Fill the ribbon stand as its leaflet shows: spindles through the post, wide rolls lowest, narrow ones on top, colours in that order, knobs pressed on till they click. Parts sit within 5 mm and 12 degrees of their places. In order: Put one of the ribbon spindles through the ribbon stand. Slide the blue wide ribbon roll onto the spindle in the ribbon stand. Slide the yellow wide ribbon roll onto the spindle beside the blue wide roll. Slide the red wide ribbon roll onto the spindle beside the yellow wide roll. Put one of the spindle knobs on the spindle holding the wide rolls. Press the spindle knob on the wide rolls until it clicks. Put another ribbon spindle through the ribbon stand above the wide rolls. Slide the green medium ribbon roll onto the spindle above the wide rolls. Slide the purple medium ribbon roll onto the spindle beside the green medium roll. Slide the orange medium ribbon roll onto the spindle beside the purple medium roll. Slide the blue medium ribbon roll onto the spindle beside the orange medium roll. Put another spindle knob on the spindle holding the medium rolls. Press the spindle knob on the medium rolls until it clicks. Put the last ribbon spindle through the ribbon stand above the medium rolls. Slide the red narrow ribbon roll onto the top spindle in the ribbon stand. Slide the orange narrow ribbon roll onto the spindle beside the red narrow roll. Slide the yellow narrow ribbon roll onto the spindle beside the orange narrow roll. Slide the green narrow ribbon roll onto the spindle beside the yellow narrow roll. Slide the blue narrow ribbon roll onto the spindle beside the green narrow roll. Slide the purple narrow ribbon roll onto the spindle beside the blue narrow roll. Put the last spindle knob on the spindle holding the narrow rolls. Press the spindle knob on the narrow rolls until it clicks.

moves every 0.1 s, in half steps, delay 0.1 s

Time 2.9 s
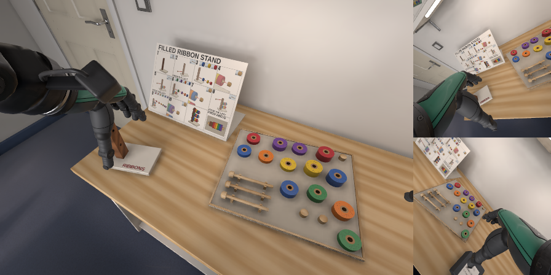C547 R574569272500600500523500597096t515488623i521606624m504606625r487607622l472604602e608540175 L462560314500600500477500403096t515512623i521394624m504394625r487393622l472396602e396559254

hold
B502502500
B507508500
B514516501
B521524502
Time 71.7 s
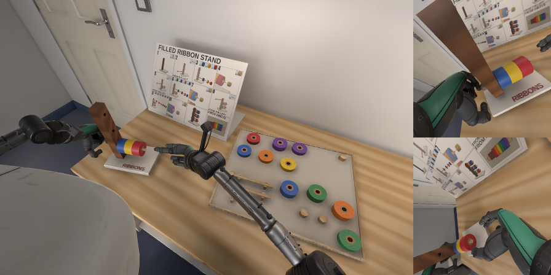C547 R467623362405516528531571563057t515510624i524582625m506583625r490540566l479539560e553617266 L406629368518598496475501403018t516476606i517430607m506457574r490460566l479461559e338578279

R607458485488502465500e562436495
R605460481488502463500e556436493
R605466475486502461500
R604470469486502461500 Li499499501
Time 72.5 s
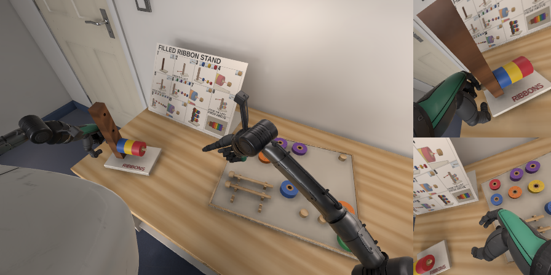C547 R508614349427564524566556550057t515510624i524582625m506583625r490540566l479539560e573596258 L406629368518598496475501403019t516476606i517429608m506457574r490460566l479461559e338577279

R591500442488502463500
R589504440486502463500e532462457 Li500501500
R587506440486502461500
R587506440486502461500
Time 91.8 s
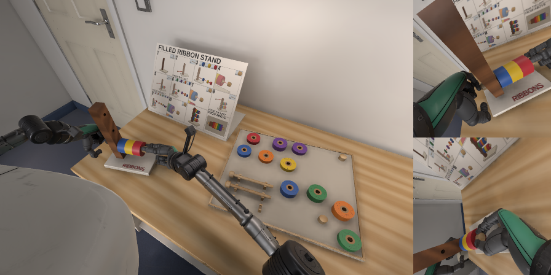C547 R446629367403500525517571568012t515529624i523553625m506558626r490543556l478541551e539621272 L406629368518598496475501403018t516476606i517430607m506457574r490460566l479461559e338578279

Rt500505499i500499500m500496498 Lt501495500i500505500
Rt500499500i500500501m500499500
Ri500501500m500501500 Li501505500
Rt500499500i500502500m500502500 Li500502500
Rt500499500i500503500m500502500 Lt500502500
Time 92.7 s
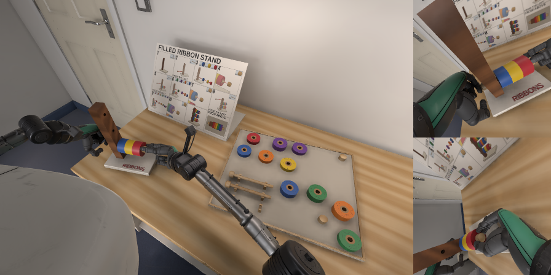C547 R446629367403500525517571568028t515521625i524563625m506567626r490542558l478541553e540621272 L406629368518598496475501403003t518467604i519441605m506457572r490460564l479461557e338578279

Rt500488500i500516500m500513500r500500504 Li498491504m500500502r500500502
Rt500495500m500508500r500500504l501500502 Li498491504m500500502r500500502
Rt500500499i500504500m500503500r500500502 Li499495502m500500501
Rt500502500r500500502l501500502
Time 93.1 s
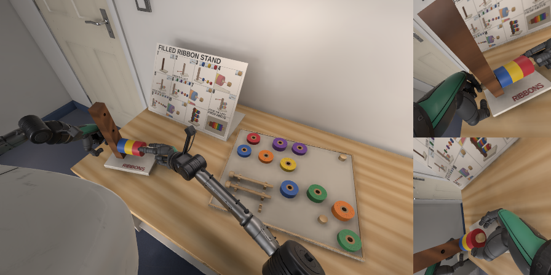C547 R446629367403500525517571568058t515509625i524582625m506583626r490541563l478539557e540621272 L406629368518598496475501403011t518471606i517433609m506457573r491460565l478461559e338577279

Rl500500502 Li500499500
Rr500500501 Li500501499
Rr500499501l500500501
L492498504i500502499
Rr500499501 L475494511i500502499
R510498496498500498500 L475478529i500502499
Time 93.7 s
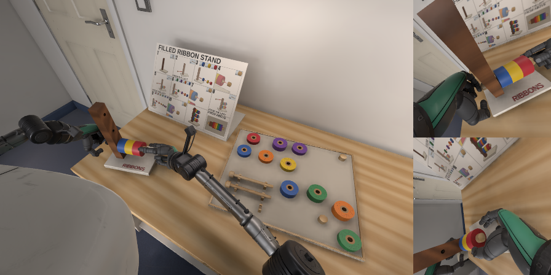C547 R446629367403500525517571568057t515511625i524583625m506583625r490541565l478539559e540621272 L405629369518598496475501403011t518471607i517433608m506457574r491460566l478461559e338577279

R528498491 L490456552502500500500
R555498487498500494500 L509436570i500501500e531500556
R581500484497500488500 L516426579502502502500e541496566
R597494483493502480500 L520422583504502502500
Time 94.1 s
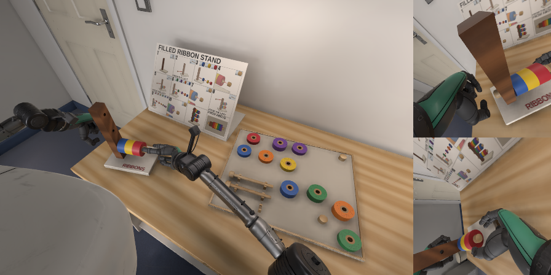C547 R453629365403503525520572567057t515511625i524583625m506583625r490540566l478539559e547619268 L403620380518598497474501403010t518471607i517435608m506457574r491460566l478461559e344577288

R601492485491502472500 L522422581
R599488487490502465500 L532424574504500500500
R597488489488502463500e554446495 L549424564506502502500
R597486489486502461500 L570436539508502502500
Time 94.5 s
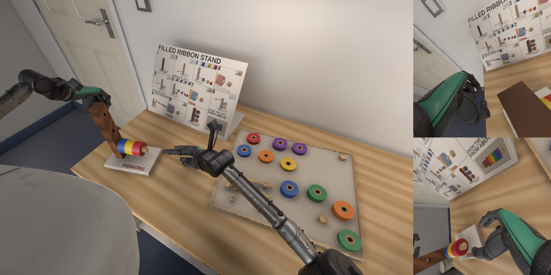C547 R473627362406524526535570562057t515511625i524583625m506583625r490540566l478539559e559611265 L408604396517598498473503404010t518471607i517435608m506457574r491460566l478461559e356575302

R599488491488502461500 L592452508508502502500
R597486491488502461500 L601474477508502502500e525488519
R597488491488502461500 L602492457508502502500e512490509
R595486491488502461500 L599504443508502502500e506496504
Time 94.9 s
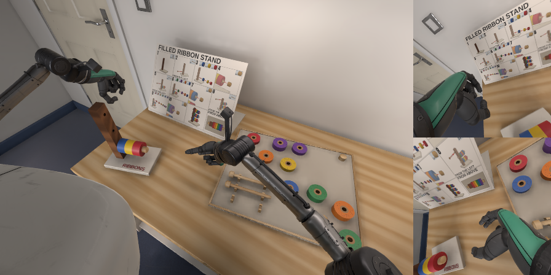C547 R490626360415546525551565556057t515511625i524583625m506583625r490540566l478539559e565604264 L424596397516599502471506404010t518471607i517435608m506457574r491460566l478461559e362573307

R595490491486504461500 L597512437506502502500
R595488491486504461500 L597512435506502502500
R597490491488502461500 L595514437506502500500
R597488491488502461500 L595512435506504500500
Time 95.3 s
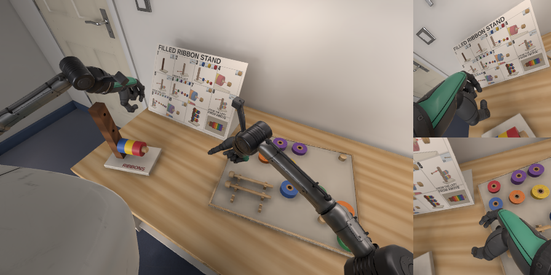C547 R512624357432571521570553548057t515511625i524583625m506583625r490540566l478539559e571595263 L446598384514599507470511405010t518471607i517435608m506457574r491460566l478461559e365574309

R595490491488502461500e512464499 L595512435504504502500
R593488490488504461500 L597512435504502502500
R593490490488504461500 L595512437506502502500
R593490490486504461500 L595514435506502502500e555500525
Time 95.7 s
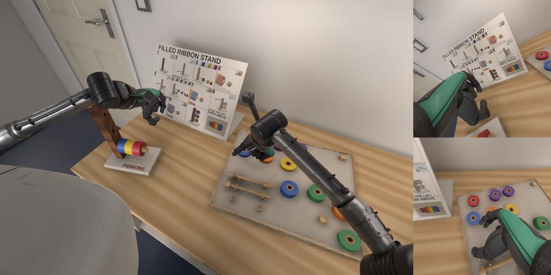C547 R530623355451585516581539544057t515511625i524583625m506583625r490540566l478539559e572590262 L463600373513599510468514406010t518471607i517435608m506457574r491460566l478461559e371575312

R594490493488502461500 L595514435504504502500e563496525
R590490492488502461500 L595512435504504502500e571496523
R587492490488502463500 L595512435506502500500e577500522
R578492492490504467500 L595512435506502500500e583500518
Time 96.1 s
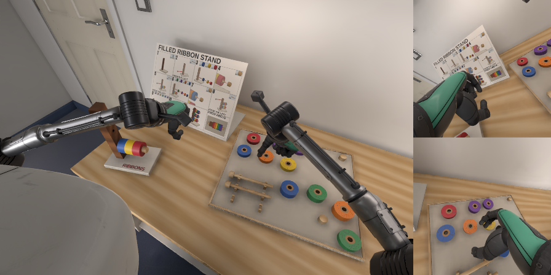C547 R552621353478597507590518540057t515511625i524583625m506583625r490540566l478539559e574584262 L484604358512598514466517407010t518471607i517435608m506457574r491460566l478461559e387574318

R568494493491504472500 L595514435506502502500e589502514
R556494495493502476500 L595512437506502502500e594500509
R542496496495500482500 L595514435506502502500e596500503
R528498497497500488500 L593520436506504500500e596502495
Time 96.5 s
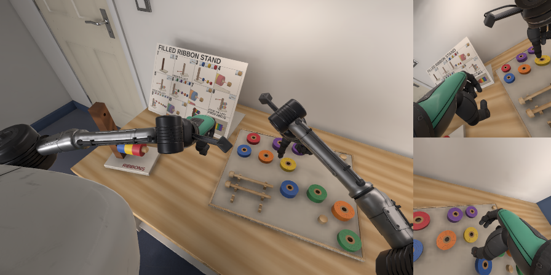C547 R565621351494600502593505537057t515511625i524583625m506583625r490540566l478539559e574583262 L501606347511598517465520408010t518471607i517435608m506457574r491460566l478461559e401575320

R512498499 L591530436506504500500e595506489
L579546446506502500500
L562564455504502502500
L543572472504502502500
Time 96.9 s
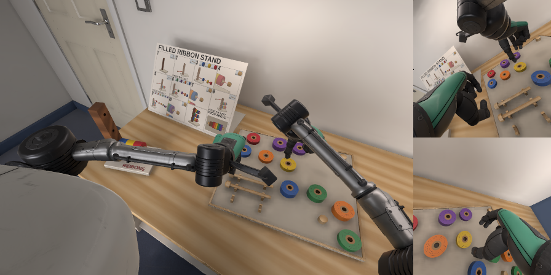C547 R569620351500600500593500537057t515511625i524583625m506583625r490540566l478539559e575582262 L519612335510597521463523410010t518471607i517435608m506457574r491460566l478461559e420576318

L525570483
L510558492e510522494
L502544496
L500528500
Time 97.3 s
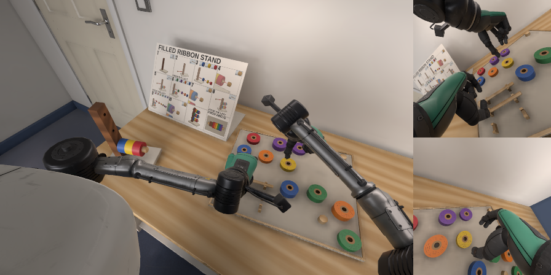C547 R568620351500600500593500537057t515511625i524583625m506583625r490540566l478539559e575583262 L525627330509597522462524411010t518471607i517435608m506457574r491460566l478461559e427583316

hold
hold
hold
hold
L498500500502500500500
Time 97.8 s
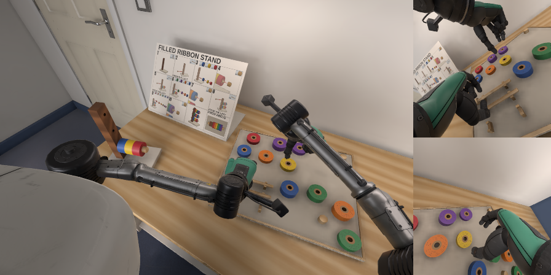C547 R568620351500600500593500537057t515511625i524583625m506583625r490540566l478539559e575583262 L525630330509597522462524411010t518471607i517435608m506457574r491460566l478461559e427583316

hold
hold
L500498500
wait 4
L500498500
hold
hold
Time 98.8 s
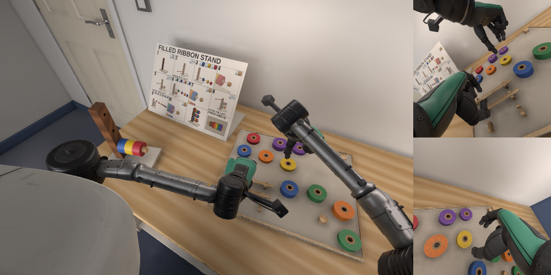C547 R568620351500600500593500537057t515511625i524583625m506583625r490540566l478539559e575583262 L525629331509597523462525411010t518471607i517435608m506457574r491460566l478461559e427583316

L498518498
L498538496
L498552498
L500550498
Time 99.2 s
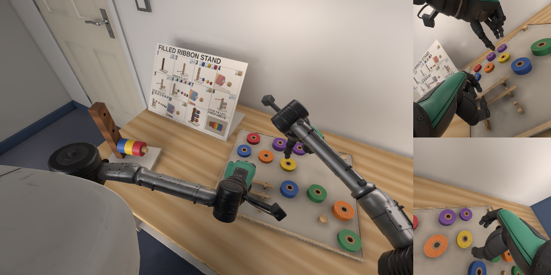C547 R568620351500600500593500537057t515511625i524583625m506583625r490540566l478539559e575583262 L525636330509597523462525411010t518471607i517435608m506457574r491460566l478461559e427587315

L498542498e500514496
L500528500
L500514500
hold
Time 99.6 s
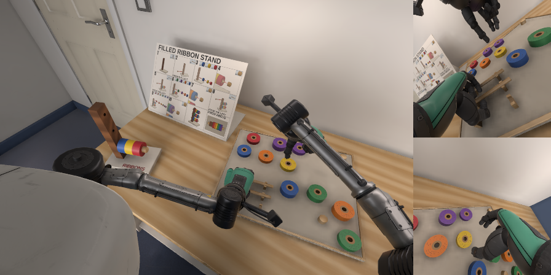C547 R568620351500600500593500537057t515511625i524583625m506583625r490540566l478539559e575582262 L525642330509597523462525411010t518471607i517435608m506457574r491460566l478461559e427589314

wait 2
Lt500495500i501505500
hold
Li501505500
Li500505500
